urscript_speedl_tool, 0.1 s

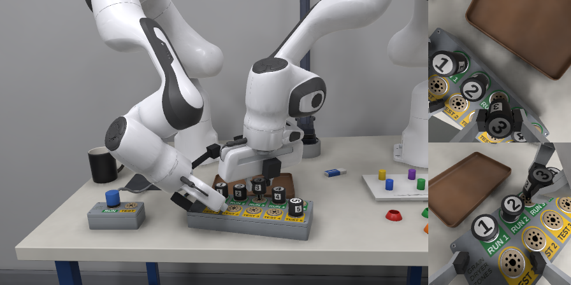R -35 389 845, 61 71 36, 51 0 -86, 80. L 79 360 851, -9 98 20, 90 -1 44, 31. Camera 444, -2 29 96, 100 7 0

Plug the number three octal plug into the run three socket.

speedl(in_tool([0.000, 0.000, 0.000, 0.00, 0.00, 0.00]), a=5) # right
rq_move(0) # right
speedl(in_tool([0.001, -0.003, 0.012, 0.02, -0.04, 0.01]), a=5) # left
rq_move(255) # left
